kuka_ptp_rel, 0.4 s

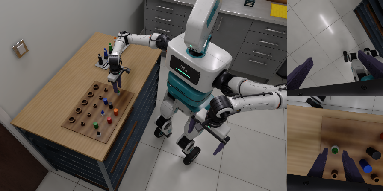R joints 43 70 -40 121 -100 102 110, 368 -339 68, 0 0 -100, 92 40 -1, 40. L joints -17 130 35 103 130 -93 32, 388 327 308, 0 0 -100, 0 -100 0, 128. Torso joints 381. Base. Camera 865 448 1129, -43 -46 -78, -74 67 1

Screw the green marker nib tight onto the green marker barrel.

R: PTP_REL {A1 -4.53, A2 -0.12, A3 -2.39, A4 -1.00, A5 -4.52, A6 -5.46, A7 -0.94}
